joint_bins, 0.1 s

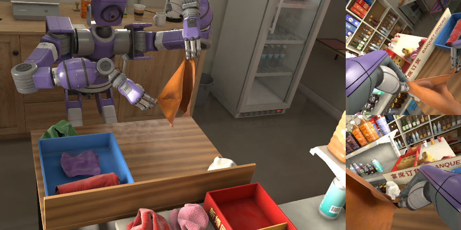R joints 114 34 -76 119 44 -53 119, 526 100 234, 4 84 -54, 100 -5 -1, 0, tips 14 43 124, 21 50 126, 4 49 126, -13 47 122. L joints 146 45 -61 91 82 -106 18, 522 226 427, 8 20 -98, -93 36 0, 0, tips 15 -43 125, 21 -53 126, 4 -47 125, -12 -47 121. Torso joints 340. Base. Camera 1634 -404 927, -75 41 -52, 39 91 16

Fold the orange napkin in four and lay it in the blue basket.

122 128 129 127 122 134 130 0 128 128 128 128 128 128 128 128 128 128 128 128 129 126 127 129 127 127 128 0 128 128 128 128 128 128 128 128 128 128 128 128 128 128 128 128
